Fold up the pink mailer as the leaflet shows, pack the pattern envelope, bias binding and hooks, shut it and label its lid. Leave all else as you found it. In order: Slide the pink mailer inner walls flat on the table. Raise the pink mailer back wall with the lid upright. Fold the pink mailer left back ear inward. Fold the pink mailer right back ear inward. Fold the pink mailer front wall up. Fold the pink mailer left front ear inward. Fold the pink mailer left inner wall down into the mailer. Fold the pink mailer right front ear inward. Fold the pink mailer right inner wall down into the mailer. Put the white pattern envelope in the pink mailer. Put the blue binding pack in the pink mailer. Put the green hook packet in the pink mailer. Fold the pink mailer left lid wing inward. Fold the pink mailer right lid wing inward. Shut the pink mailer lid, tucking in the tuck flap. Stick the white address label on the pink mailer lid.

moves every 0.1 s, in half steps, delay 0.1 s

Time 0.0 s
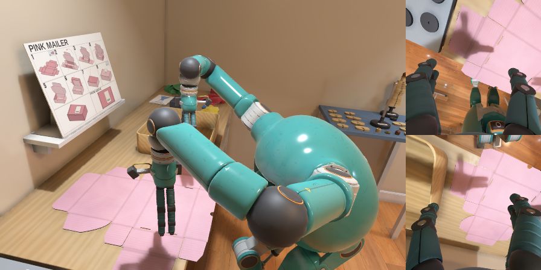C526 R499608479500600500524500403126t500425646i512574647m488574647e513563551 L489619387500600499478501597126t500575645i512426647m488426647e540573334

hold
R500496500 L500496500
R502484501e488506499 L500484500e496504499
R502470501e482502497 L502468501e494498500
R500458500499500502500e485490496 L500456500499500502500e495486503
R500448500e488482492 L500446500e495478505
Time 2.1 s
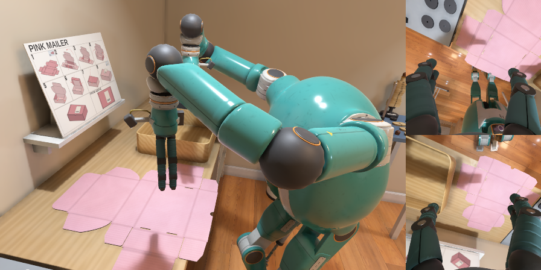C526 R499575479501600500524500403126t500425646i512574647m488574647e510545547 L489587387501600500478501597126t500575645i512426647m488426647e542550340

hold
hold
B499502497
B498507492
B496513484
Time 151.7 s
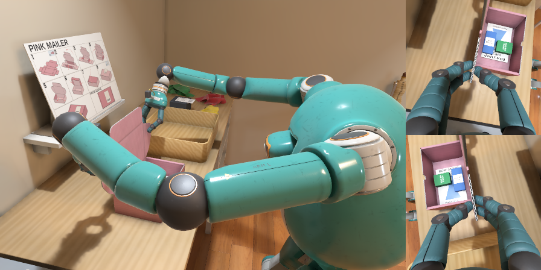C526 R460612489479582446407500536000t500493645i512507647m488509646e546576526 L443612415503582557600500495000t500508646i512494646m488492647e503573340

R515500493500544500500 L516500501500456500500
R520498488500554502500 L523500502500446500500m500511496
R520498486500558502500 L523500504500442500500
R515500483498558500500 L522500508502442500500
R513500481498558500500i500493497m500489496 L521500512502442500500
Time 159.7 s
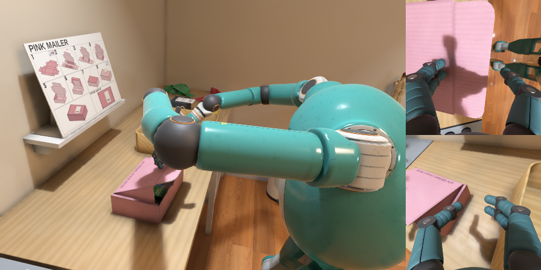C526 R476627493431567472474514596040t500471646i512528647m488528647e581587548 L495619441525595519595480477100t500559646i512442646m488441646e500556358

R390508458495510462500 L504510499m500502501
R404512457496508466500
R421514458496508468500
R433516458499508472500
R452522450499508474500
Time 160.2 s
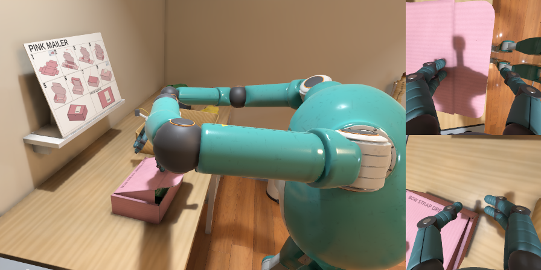C526 R450630481455585471487525596040t500471646i512528647m488528647e547585523 L496622440518596520596487477100t500559645i512442646m488441647e500556356

R467530443497508474500
R476534439497510476500 Lm500502500
R487542423497514486500
R498548415497516494500
R506538444497510496500
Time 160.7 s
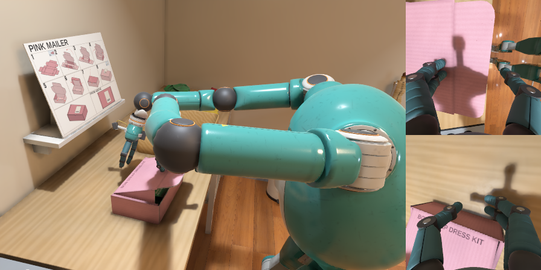C526 R442638464472592471500530595040t500471646i512528647m488528647e532580495 L496622440518596520596486477100t500559645i512442646m488442647e500556356

R510520478499504496500 Lm500502501
R514512497501500494500 Lm500503501
R514512499499498494500
R508506498499498496500
R504502499
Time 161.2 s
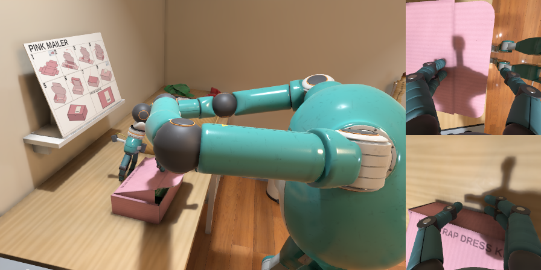C526 R445645456475593471505531595040t500471646i512528647m488528647e532583490 L496622440518596520596486477100t500559645i512442646m488442647e500556356

hold
hold
R505500503499500496500 L493506503
R509500504499498494500 L485510505
R513500504499498494500 L481512506500500498500
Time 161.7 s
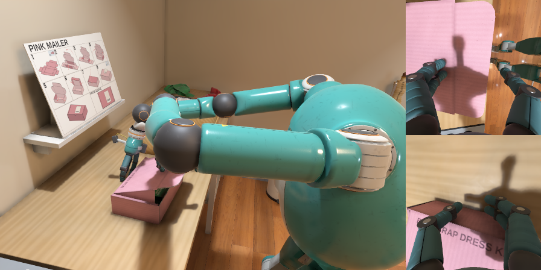C526 R446645456477593471505531595040t500471646i512528647m488528647e532583490 L495622441518596520596486477099t500559645i512442646m488443647e500556356

R511500504501498494500 L479512506
R507500503 L475512507m500500499
R502500500500500498500 L475512507m500499499
L484508503
L492504502m500498500
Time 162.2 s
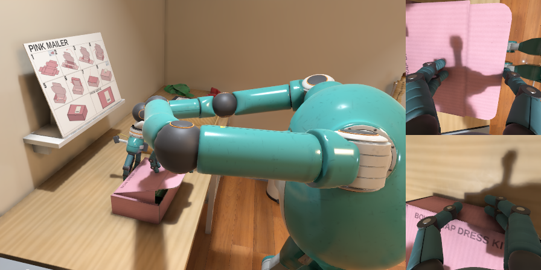C526 R448645457481594471505530595040t500471646i512528647m488528647e532583491 L490625442519596520596486477101t500561645i512442646m488444646e500559360

Lm500498500
Lt500495500m500497500
Rm500500499 Lt500494501
L492504502
Rt500499500 L490504502t500493501
hold
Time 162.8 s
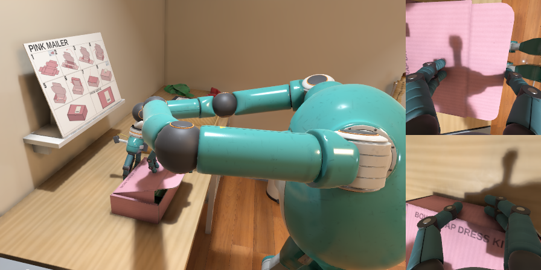C526 R448645457481594471505531595039t500471646i512528647m488528646e532583490 L489625443519596520596486476104t500563645i512442646m488441646e500559360

Lt500491502m500499501
L494504499t500490502
Lt500489502m500500501
Rm500500501 Lt500488502
L494508499504500509500t500488502
L496514499506498519500t500487501m500501500
L496514499505498527500t500492501i500503500m500502500
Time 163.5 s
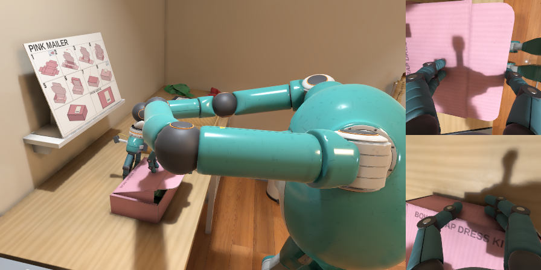C526 R448645457481594471506531595040t500471646i512528647m488528647e532583490 L489626443515597521597490476104t500563645i512442646m488440647e500559359

L492510500506498529500t500490502i500506501m500505501
L488506500508500529500t500489502i500508501m500507501e503482483
L486504501507500527500t500497501i500498500m500500499
L480504504507500525500m500498499
L476506505506498523500t500495501
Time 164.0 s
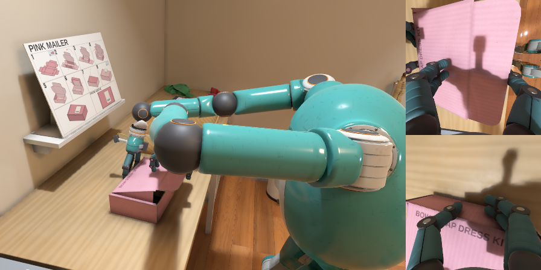C526 R448645457481594471506531595040t500471646i512528647m488528647e532582490 L488628443492596527596515476102t500565644i512446647m488445647e500556355

L469504506506498519500t500490503m500498500
Rm500499499 L462504505503498516500t500488503i500501500m500501500
Rt500498500 L456506506503498514500t500481505i500505501m500505501
L454504507503498514500t500472506i500511501m500511501
L452502507504498511500t500461506i500517501m500517501
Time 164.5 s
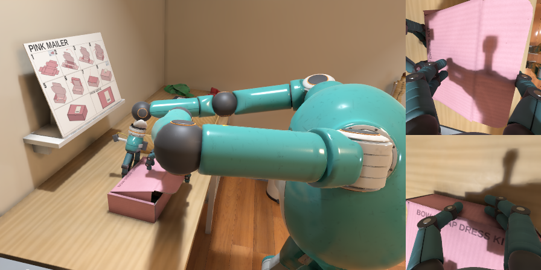C526 R447644458481594471506531595039t500472645i512528647m488528646e531582489 L484629444481594529594526476114t500577640i512445647m488445647e500556354

Rt500497500 L459504508t500461504i500516500m500517500
L472512503500498502500t500467500i500519499m500525499
Rm500499500 L478520502498498498500t500475499m500525499
Rt500496500 L482526501497498496500t500477498i500514500m500518500
L485530499m500516501
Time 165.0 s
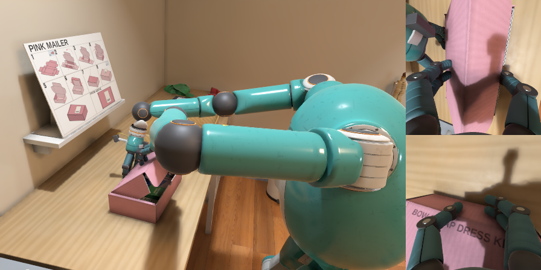C526 R448645457481594470506531595039t500472645i512528647m488528646e531582489 L475628446472591532591536478073t500545646i512456646m488453646e500556355

Rt500496501 L497526496t500485498i500513500
L509522494496500489500t500490499i500514500m500517501
Rm500500501 L513522493495500487500t500499500i500505501m500509501
L513520493495500485500t500503501i500501501m500504501
L507516497495500485500t500501500i500498500m500499500
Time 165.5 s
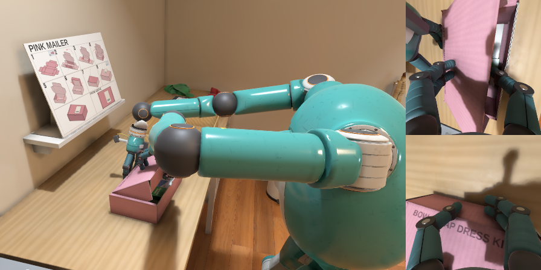C526 R448645457482594470506531595041t500470645i512528647m488528647e532583490 L476632446475592531592533477062t500538646i512461647m488457646e500558356

Rt500498501 L506510497497498484500t500500499i500501499m500505500
L504512497496498480500t500492498i500505499m500506500
L504514497494500477500
Rt500499501 L506516497493500475500e499508516
L507518497493500473500
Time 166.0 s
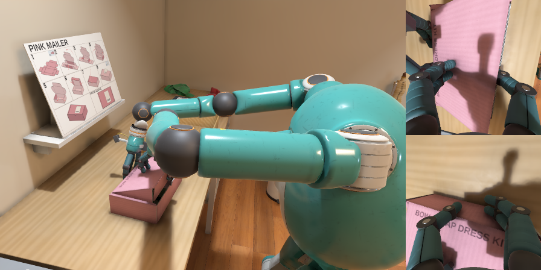C526 R448645457481594471506531595041t500470646i512528647m488528647e532583490 L477633446487595528595519476067t500541646i512460646m488453646e500560358

Rm500500499 L509518496495500473500t500495500i500502500m500507501
R500504498t500499500 L511520496495500474500t500501500i500497500m500505501
R490498500 L513524495496500478500t500504499i500494500m500505501
R478486502502500502500 L509524496497500482500t500504499i500492500m500506501
R471466506502502510500 L507518497t500504499m500508501
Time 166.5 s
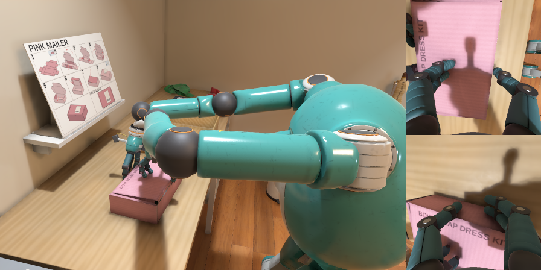C526 R447644457482594470505531595041t500470646i512528647m488528646e531582489 L480636445503597524597503476075t500545645i512458646m488447645e500562361

R473452507501504518500t500501499 L507516497t500503500m500508502
R485470507501504514500e506496540 L506518497m500510502
L506518497m500511502
Lt500499500m500513502
Lm500514502
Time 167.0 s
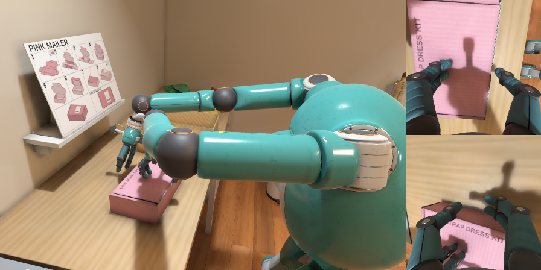C526 R442637458472592472505531595040t500471645i512528647m488528646e531579492 L480636445503597524597503476082t500549645i512453646m488447645e500563361

R498500500 Lm500515502
Lm500516502
R498486500 L507502497t500493500i500509500m500513501
R496464501 L509474496t500490500i500512500m500515501
R494446503 L509446496i500512500m500513500
R496440501 L506428499t500490500i500512500m500512500
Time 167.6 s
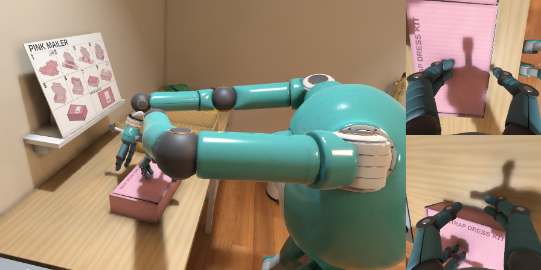C526 R442634458473592472505531595040t500471645i512528647m488528646e531577493 L481634444505597524597501476067t500543645i512460646m488457647e500562360

R505454515505494505500t500504500i500495500m500496500 L506446499t500489500i500512500m500512500e502466498
R517476544518480517500 L502474500t500489500i500512500m500512500
R527494568525468526500t500504500i500495500m500496500 L496496503t500489500i500511500m500512500
R536498581530462531500t500504500i500495500m500496500 L461496522511514502500t500490500i500505500m500511500
R539496588533458536500t500504500m500496500e565508616 L418486542525530505500t500496500i500504500m500505500
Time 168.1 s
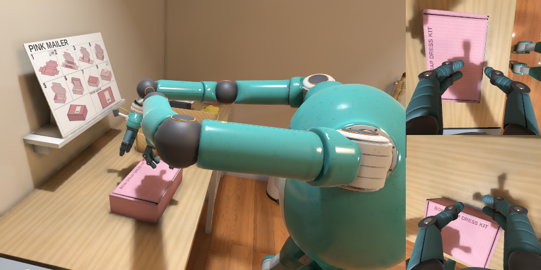C526 R443623465467591477493522597033t500474645i512524647m488525646e534575506 L482623444506597524597500476038t500529645i512475646m488472647e500556360

R538496580531458533500t500501500i500499500m500500501e566502601 L405484547530534507500t500496500m500504500
R532498569526464528500t500508498i500494498m500494499 L415486543527530505500t500496499i500505499m500503499
R528500562525468524500t500501500i500499500m500499500 L424488539523528506500t500499500i500501500m500502500
R532496571528466527500t500507498i500494498m500494498 L448492526517518505500t500497499i500503499m500504499
R539494584533458534500t500498501i500502501m500501500 L478498510507508503500t500501501i500499501m500500501
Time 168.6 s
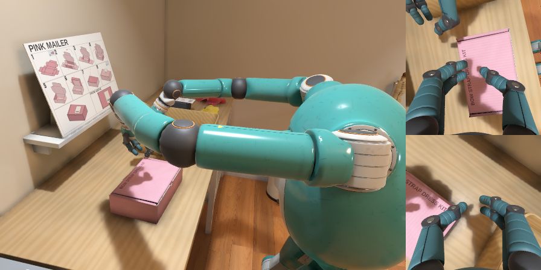C526 R453622488445583486456485589021t500481644i512518646m488519646e551577531 L460618456512590543587511452021t500520645i512482646m488481646e501563373

R542496594536454538500m500501501 Lt500500501
R543494596536454538500e601480568
R541494598536454538500
R541496596536452538500
R533498579530460531500e567464530
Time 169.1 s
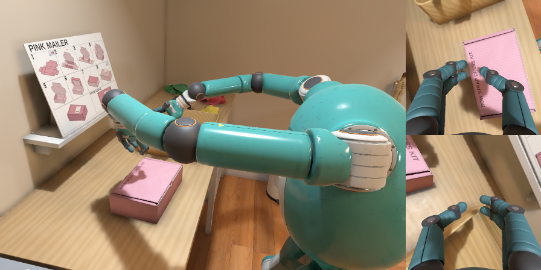C526 R463619512425564484439443555023t500479645i512520646m488520647e576573549 L458618457513588545585514449022t500520646i512481647m488481647e501564376

R523498559523472522500e542464516
R517496544516478517500e529480511
R516498540516480517500e530504508
R516502542518480517500e534532506
R517496546518478519500e539556503
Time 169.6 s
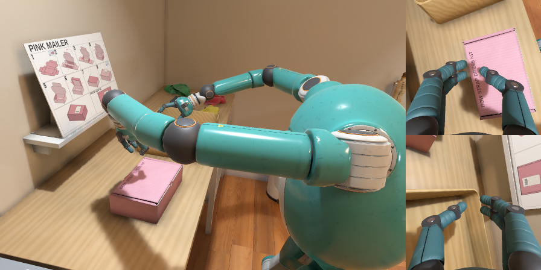C526 R470619528418551475443421524024t500479645i512520646m488520647e589568554 L458619457513589545585513449022t500520646i512481647m488481647e501565376

R519500547518474519500
R522500549520474521500
R518494543518478519500
R511498524510486512500
R502500508
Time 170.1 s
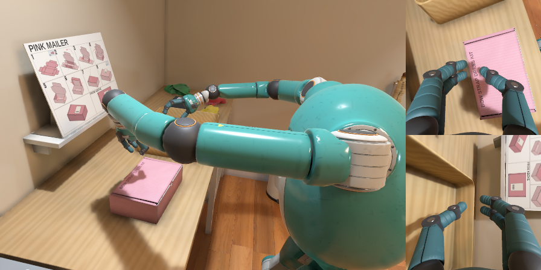C526 R475617541416541465456410500024t500479645i512520646m488520647e598583554 L457618457512589545585514449022t500520646i512481647m488481647e501564376

hold
hold
hold
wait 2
L502502502
hold
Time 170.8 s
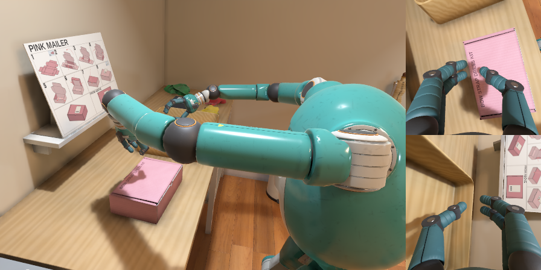C526 R475617542416540464458409498024t500479645i512520646m488520647e598585553 L458618457512589545585514449022t500520646i512481647m488481647e501564376

hold
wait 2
B501497499
B503493497
L498500502 B505489494
B506485492
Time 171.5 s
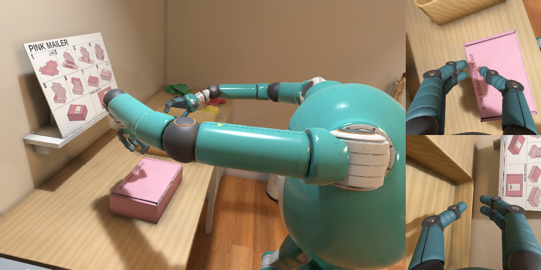C526 R475617544415540465458409498024t500479645i512520646m488520647e598585555 L458618460513588545585514449022t500520646i512481647m488481647e501564378

B507481491
B509478490
B511475488
B512472486
B512469484
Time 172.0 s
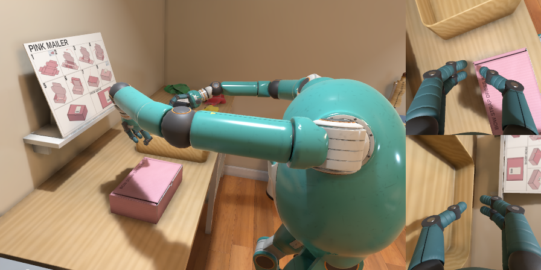C526 R478617561414540468458409499024t500479645i512520646m488520647e601585566 L458618478514588544583514446022t500520646i512481647m488481647e498564393

B513466483
B514464482
B515463482
B515462481
B515461481
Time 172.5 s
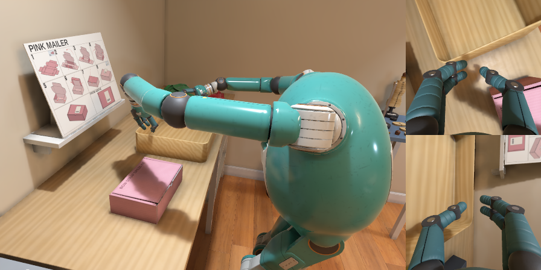C526 R486617590412540473458409502024t500479645i512520646m488520647e608585586 L459618508517589543579514440022t500520646i512481647m488481647e494564420

B516461481
B516461481
B515462481
B515463482
B514464482
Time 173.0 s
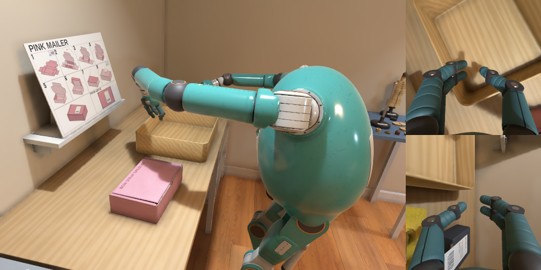C526 R495617620411540480458409505024t500479645i512520646m488520647e618585607 L463618541520589542575513435022t500520646i512481647m488481647e492564450

B513466483
B513469484
B512472486
B510474488
B509477489
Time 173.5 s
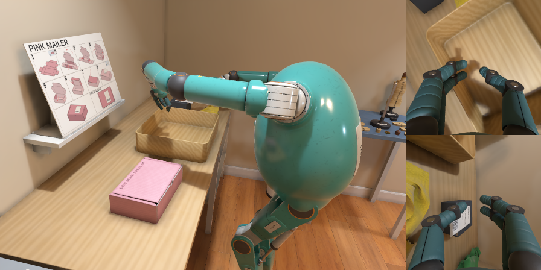C526 R505617645410540485459409508024t500479645i512520646m488520647e627585625 L469618567523589540571514431022t500520646i512481647m488481647e492564476

B508481490
B506485492
B504489495
B503493497
hold
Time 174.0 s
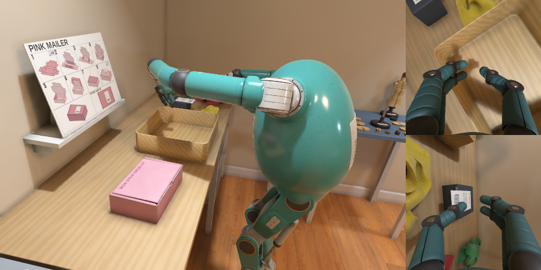C526 R511617657409540488459409509024t500479645i512520646m488520647e632585634 L472618580524589540569514429022t500520646i512481647m488481647e493564490

hold
hold
hold
hold
hold
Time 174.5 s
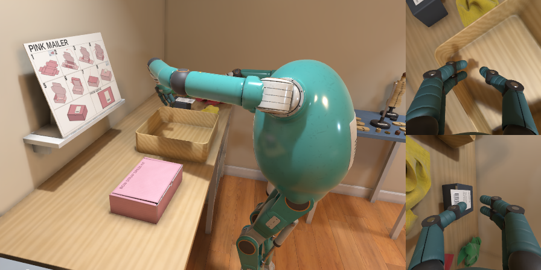C526 R511617657409540488459409509024t500479645i512520646m488520647e633585635 L472618580524589540569514428022t500520646i512481647m488481647e493564491

hold
hold
R504530500502502504500t500501500i500499500m500498500
R508558498503502510500t500506498i500495498m500494498
R505574497504502516500t500502500i500498500m500498500
R496568502505502520500t500507498i500494498m500494498
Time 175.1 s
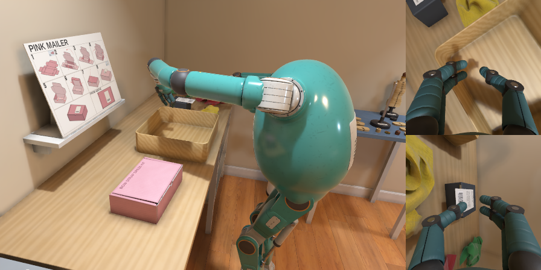C526 R512623657408537489462408508021t500481645i512519646m488518646e633591633 L472618580524589540569514428022t500520646i512481647m488481647e493564491

R482564504504502522500t500500501i500500501m500499500
R468554507505500524500t500498501i500502501m500502501
R463536507504500518500i500503501
R465514506503500510500
R468504507503502505500m500501500
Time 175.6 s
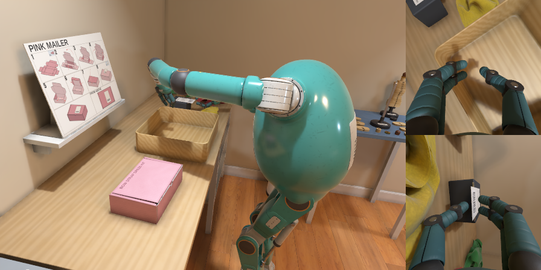C526 R506638658402519491480402505018t500482645i512517646m488517647e624614621 L472618580524589540569514428022t500520646i512481647m488481647e492564491

R471504505
R481504503501500502500
hold
hold
hold
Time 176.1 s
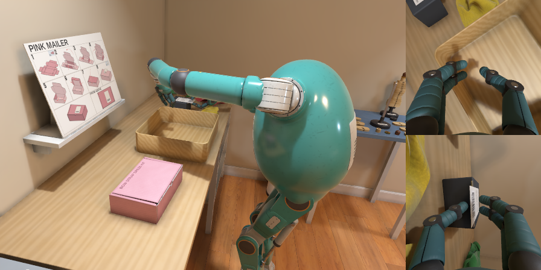C526 R501639660402516492483401504020t500481645i512518646m488518647e616615620 L472618580524589540569514428022t500520646i512481647m488481647e493564491

hold
R496500502
R495502503
R492502502
R492502502
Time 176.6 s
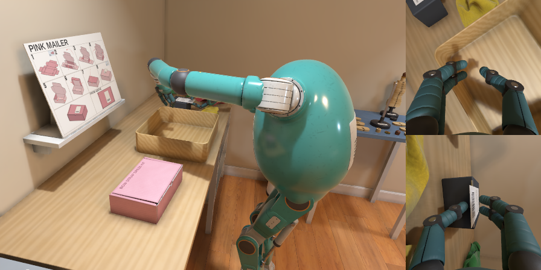C526 R500639660402517492483402504020t500481645i512518646m488518647e615615620 L472618580524589540569514428022t500520646i512481647m488481647e493564491

R492500502
R492502502
R492502502
R494502501
hold
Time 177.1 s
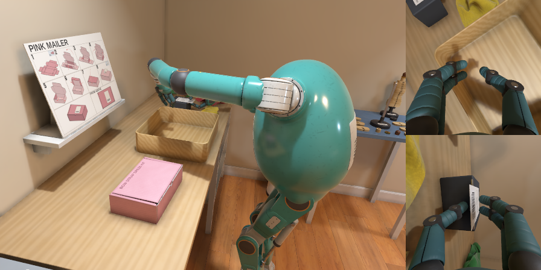C526 R498639660402517492483402504020t500481645i512518646m488518647e613615619 L472618580524589540569514428022t500520646i512481647m488481647e493564491

R498500501
hold
hold
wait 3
Re495512489
Re488520479
